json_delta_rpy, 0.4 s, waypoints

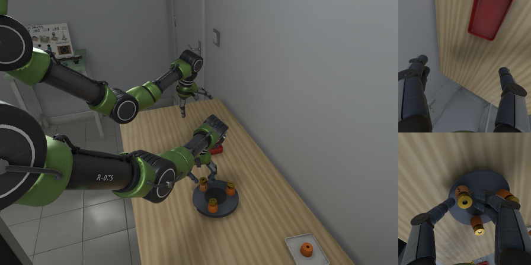R 550 125 69, 11 -7 -99, 89 -45 13, 34, tips 0 -26 145, 12 26 146, -12 25 147. L 688 443 195, 45 16 -88, -89 4 -45, 126, tips 0 75 145, 12 -74 147, -12 -74 147. Base. Camera 204 -535 817, 37 73 -58, 89 -46 -2

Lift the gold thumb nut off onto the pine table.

{"right": {"position": {"x": -1.3, "y": -0.2, "z": 0.8}, "rotation": {"roll": 0.7, "pitch": 0.4, "yaw": -17.6}, "grip": 0.28, "thumb": {"thumb_x": 0.0, "thumb_y": -0.6, "thumb_z": -0.7}, "index": {"index_x": 0.0, "index_y": 0.9, "index_z": -0.2}, "middle": {"middle_x": 0.0, "middle_y": -0.1, "middle_z": 0.1}}, "left": {"position": {"x": -0.1, "y": 0.0, "z": 0.2}, "rotation": {"roll": 0.1, "pitch": 0.0, "yaw": 0.0}}, "base": {"forward": -0.1, "left": -0.1, "turn_left": 0.0}}
